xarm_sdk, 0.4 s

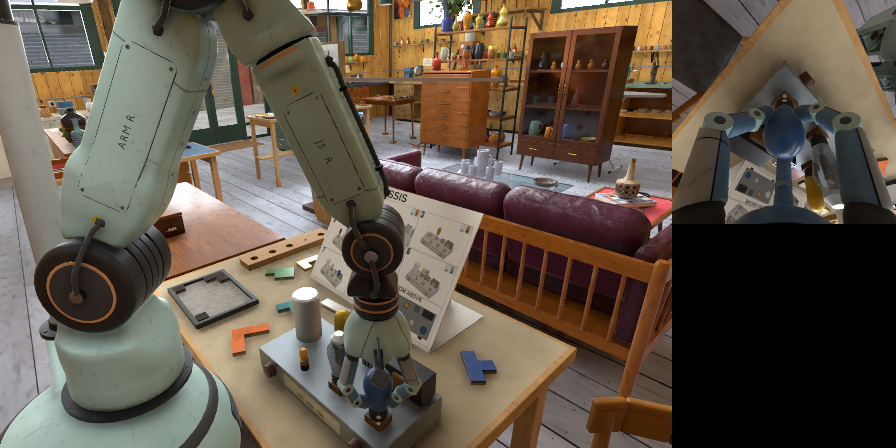R 259 -215 107, 2 1 -100, -32 95 0, 29, tips 0 -22 145, 19 11 144, -21 12 145. Base. Camera -53 -546 565, 56 74 -38, 78 -62 -5
arm.set_servo_cartesian([258.9, -214.9, 106.9, -180.0, 1.0, -161.5])
arm.set_gripper_position(176)
arm.move_thumb(0.0, -21.7, 144.6)
arm.move_index(19.5, 10.9, 144.2)
arm.move_middle(-21.2, 11.7, 144.7)
base.move(0.0, 0.0, 0.0)

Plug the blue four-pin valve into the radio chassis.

arm.set_servo_cartesian([259.9, -214.8, 114.9, -180.0, 1.0, -161.6])
arm.set_gripper_position(89)
arm.move_thumb(-1.0, -4.3, 136.7)
arm.move_index(-6.1, 3.1, 131.7)
arm.move_middle(8.7, -5.3, 124.7)
base.move(0.1, 0.3, 0.0)
